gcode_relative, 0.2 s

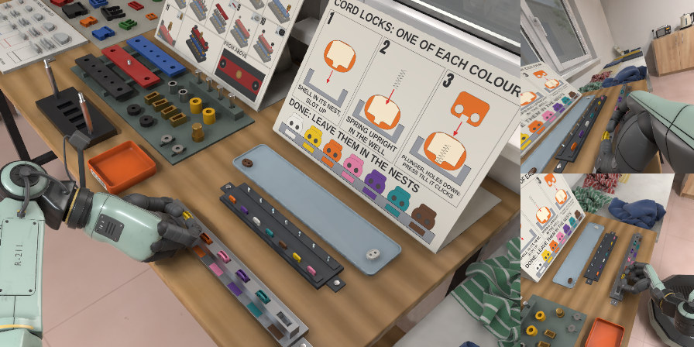R 609 144 39, 78 -29 -55, -35 -94 0, 6, tips 23 37 128, 24 73 131, 8 52 84, -13 49 75. Base. Camera 162 -255 713, 62 36 -70, 49 -87 -1

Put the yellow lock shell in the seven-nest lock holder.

G91 G1 X1.1 Y0.2 Z-4.1 A0.0 B0.0 C0.0 S4.4
